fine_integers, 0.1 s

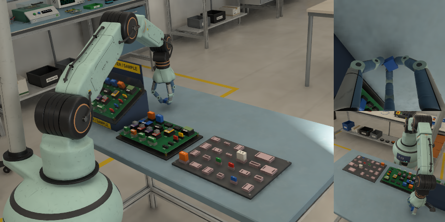R 592 238 30, 0 0 -100, 60 -80 0, 28, tips 0 -22 146, 19 11 146, -19 11 146. Base. Camera -528 -937 740, 62 66 -43, 69 -72 -9
59156,23807,2956,29737,10014,0,2781,0,-2175,14623,1897,1096,14581,-1907,1110,14589,0,0,0

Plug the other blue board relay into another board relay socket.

59080,19879,3177,29440,10949,-124,1323,0,-1245,14270,810,454,14105,-762,438,14043,-4,-13,0
